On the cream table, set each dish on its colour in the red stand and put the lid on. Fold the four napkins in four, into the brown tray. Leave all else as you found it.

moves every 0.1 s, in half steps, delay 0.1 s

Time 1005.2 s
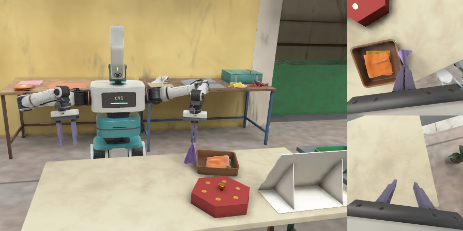C517 R375659614514597478402516510059e303619662 L536667658500600500401500511002e548604731

L531514498499498499500
L533512497
L533512497500500500500
L533512497
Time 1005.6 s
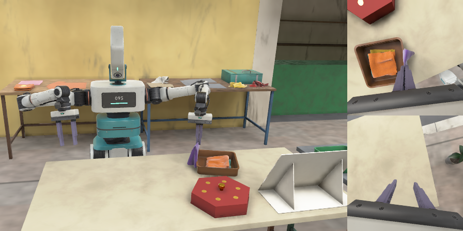C517 R375659614514597478402516510059e303619662 L543670657500600500400500510002e549606732

L533510497500500503500
L533508497500500506500
L533508497
L531508495500500503500
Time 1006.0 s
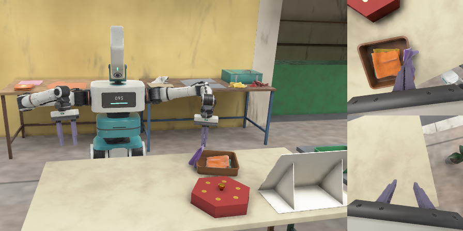C517 R375659614514597478402516510059e303619662 L550672657497600500401497510002e549607731

L530508497501500504500
L527508497
L520506498500500503500
L513502499
